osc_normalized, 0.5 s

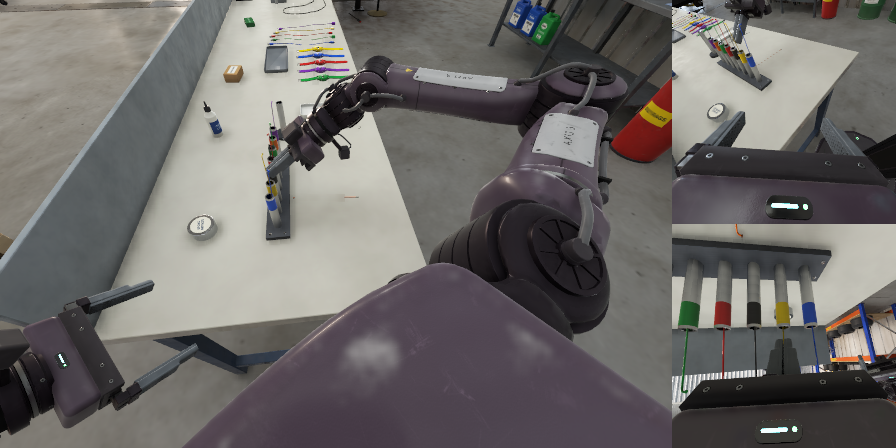R 520 -264 154, 37 71 -59, -89 46 0, 1. L 358 44 168, 12 -82 -56, -97 1 -23, 110. Camera 106 -53 550, 42 -42 -80, -71 -71 0

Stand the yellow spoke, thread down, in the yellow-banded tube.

[-0.001, 0.005, 0.001, 0.000, 0.000, 0.000, 0.72, 0.000, 0.000, 0.000, 0.000, 0.000, 0.000, -1.00]
